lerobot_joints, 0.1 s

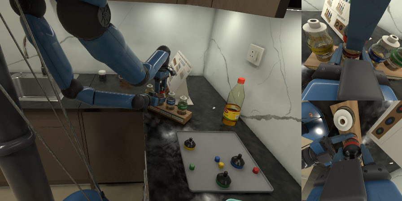R joints -23 43 58 0 -101 -74, 626 13 140, 0 0 -100, 99 11 0, 53. L joints -35 10 71 -76 -43 86, 625 12 82, 95 14 -27, 15 -99 0, 52. Torso joints 776. Base. Camera -138 -650 616, 63 61 -48, 71 -70 5
{"right_j1.pos": -22.8, "right_j2.pos": 42.8, "right_j3.pos": 58.2, "right_j4.pos": -0.2, "right_j5.pos": -101.0, "right_j6.pos": -73.7, "right_grip.pos": 56, "left_j1.pos": -35.3, "left_j2.pos": 10.1, "left_j3.pos": 70.9, "left_j4.pos": -76.4, "left_j5.pos": -43.2, "left_j6.pos": 86.3, "left_grip.pos": 56, "t1.pos": 776.2, "forward.pos": 0.0, "left.pos": 0.0, "turn_left.pos": 0.0}

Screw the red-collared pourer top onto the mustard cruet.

{"right_j1.pos": -22.8, "right_j2.pos": 42.7, "right_j3.pos": 58.4, "right_j4.pos": -0.2, "right_j5.pos": -101.2, "right_j6.pos": -45.3, "right_grip.pos": 50, "left_j1.pos": -35.3, "left_j2.pos": 10.1, "left_j3.pos": 71.0, "left_j4.pos": -76.2, "left_j5.pos": -43.3, "left_j6.pos": 86.3, "left_grip.pos": 45, "t1.pos": 776.2, "forward.pos": -0.1, "left.pos": -0.1, "turn_left.pos": 0.0}
